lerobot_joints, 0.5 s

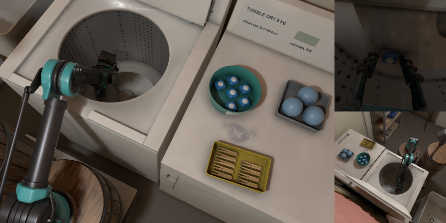R joints -103 74 151 15 106 53, -2 579 25, -18 -33 -93, 79 -61 6, 52. Camera 582 125 1410, -13 34 -93, 90 43 3
{"j1.pos": -103.3, "j2.pos": 73.6, "j3.pos": 150.6, "j4.pos": 15.2, "j5.pos": 106.0, "j6.pos": 53.4, "grip.pos": 45}

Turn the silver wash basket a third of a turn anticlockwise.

{"j1.pos": -103.3, "j2.pos": 73.5, "j3.pos": 150.5, "j4.pos": 15.2, "j5.pos": 106.0, "j6.pos": 53.4, "grip.pos": 25}
